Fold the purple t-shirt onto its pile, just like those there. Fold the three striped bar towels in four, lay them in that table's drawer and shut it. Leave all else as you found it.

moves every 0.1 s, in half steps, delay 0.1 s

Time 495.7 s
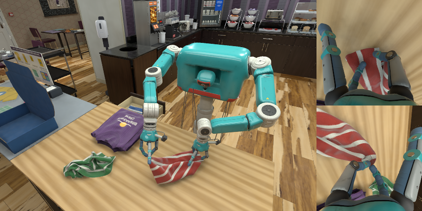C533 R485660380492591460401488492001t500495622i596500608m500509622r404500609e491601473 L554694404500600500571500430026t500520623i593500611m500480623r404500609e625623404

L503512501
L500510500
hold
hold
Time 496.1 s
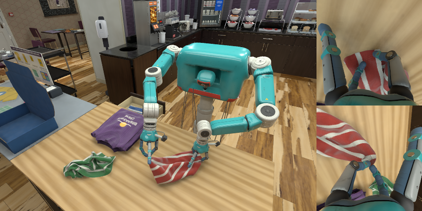C533 R485660380492591460401488492001t500495622i596500608m500509622r404500609e491601473 L554697404500600500571500430026t500520623i593500611m500480623r404500609e624624405

hold
L501498502
L501502502
L501504502
L501504502
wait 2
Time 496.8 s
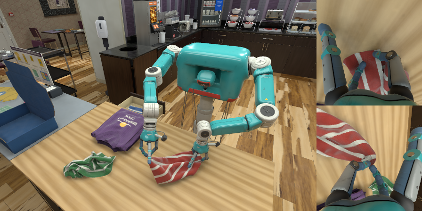C533 R485660380492591460401488492001t500495622i596500608m500509622r404500609e491601473 L554697404500600500571500430026t500519623i593500611m500481623r404500609e624624405

hold
Lt500501501
hold
Lm500499501
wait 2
Lt500496500i503500497m500505500
hold
Lt500495500m500505500
L504502502t500496500m500505500
Lt500496500m500504500
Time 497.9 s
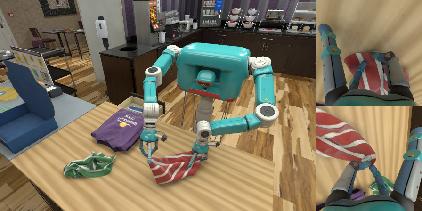C533 R485660380492591460401488492001t500495622i596500608m500509622r404500609e491601473 L554697404500600500571500430016t500514623i593500612m500485623r404500609e624624405

Lt500496500m500505500
L501504502t500496500m500504500
Lt500496501m500504501
Lt500497501m500504501
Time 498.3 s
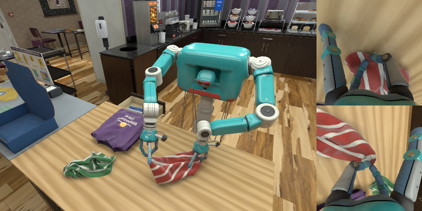C533 R485660380492591460401488492001t500495622i596500608m500509622r404500609e491601473 L554697404500600500571500430005t500509622i593500612m500491623r404500609e624624405

Lt500496500m500504500
Lt500495500m500504500
L504504502t500491495i502500498m500514492r502500501
Lt500482488i500500499m500526481r505500504
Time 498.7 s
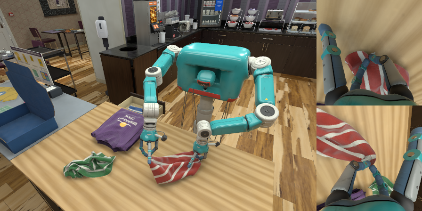C533 R485660380492591460401488492001t500495622i596500608m500509622r404500609e491601473 L554697404500600500571500430001t500507624i593500612m500492624r404500609e624624405

L503504501t500475481i497500502m500535470r505500504
Li496500503r505500504
Lt500476482i497500502r505500504
Li498500501r505500504
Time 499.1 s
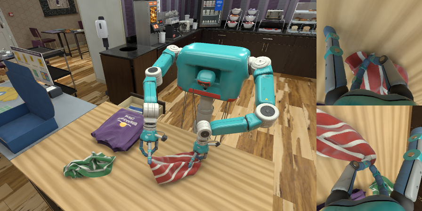C533 R485660380492591460401488492001t500495622i596500608m500509622r404500609e491601473 L554697404500600500571500430000t500506623i586500616m500493623r409500613e624624405

Lr506500504
Li501500499r506500504
L501504502r506500504
Lr506500503
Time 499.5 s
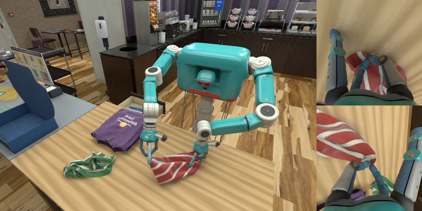C533 R485660380492591460401488492001t500495622i596500608m500509622r404500609e491601473 L554697404500600500571500430000t500506623i581500620m500494623r415500617e624624405

Lr506500503
hold
Lr505500502
hold
hold
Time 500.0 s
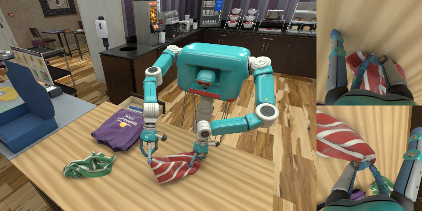C533 R485660380492591460401488492001t500495622i596500608m500509622r404500609e491601473 L554697404500600500571500430000t500506623i581500620m500494623r422500620e624624405

L504502502r502500501
hold
hold
hold
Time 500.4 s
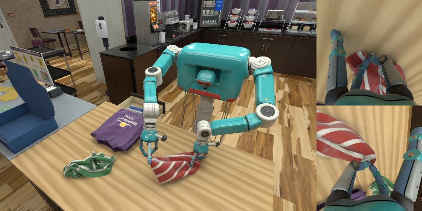C533 R485660380492591460401488492001t500495622i596500608m500509622r404500609e491601473 L554697404500600500571500430000t500506623i581500620m500494623r423500621e624624405

L504494502
L506484503
L508470502500502500500
L510462501500504500500
L513462502500508500500
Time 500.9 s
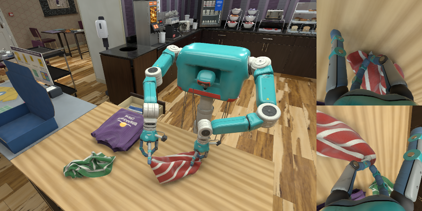C533 R485660380492591460401488492001t500495622i596500608m500509622r404500609e491601473 L556693404500600500570500429000t500506623i581500620m500494623r424500621e626622404

L515464503500514500500
L515464503500516500500
L517464502500514500500
L518466503499514498500
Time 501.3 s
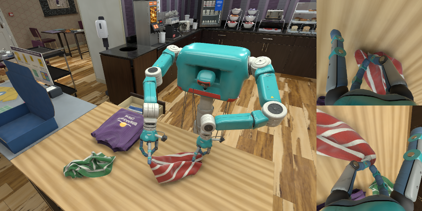C533 R485660380492591460401488492001t500495622i596500608m500509622r404500609e491601473 L559686404500600500563500422000t500506623i581500620m500494623r424500621e630617401

L518470503499512498500
L514478501500510500500
L512484500
L508490502500502500500
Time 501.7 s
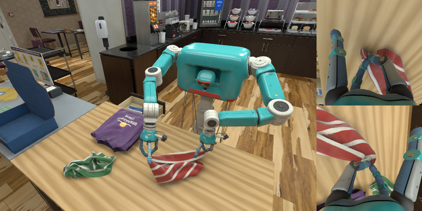C533 R485660380492591460401488492001t500495622i596500608m500509622r404500609e491601473 L562681404501600500557500418000t500506623i581500620m500494623r424500621e633615400

hold
hold
hold
R503484510500506496500 L504484502500504500500
